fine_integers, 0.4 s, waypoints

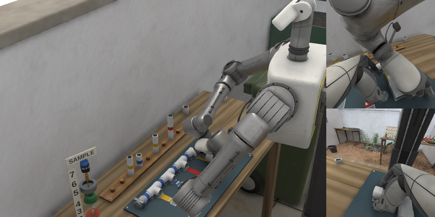R 342 -175 32, -8 -48 -87, -99 15 0, 30, tips 13 17 134, 16 78 136, 7 48 71, -11 44 65. L 384 -62 77, -6 -39 -92, -99 16 0, 31, tips 13 -18 134, 16 -84 135, 7 -47 80, -11 -43 72. Base. Camera -135 1336 1245, 40 -75 -52, -89 -45 -4
34182,-17503,3158,17702,-20641,4537,3000,1302,1690,13435,1633,7834,13566,743,4786,7128,-1096,4446,6487,38436,-6194,7748,18249,-21399,3753,3095,1323,-1820,13442,1631,-8378,13525,658,-4692,8004,-1063,-4347,7151,0,0,0

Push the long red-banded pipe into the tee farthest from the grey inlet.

34142,-19394,7374,17130,-21093,4412,2865,1346,1900,13434,1635,8177,13558,644,4708,7895,-1096,4313,7067,38465,-6173,7738,18250,-21394,3752,3094,1304,-1832,13441,1630,-8357,13523,622,-4688,7963,-1062,-4347,7161,-5,3,4
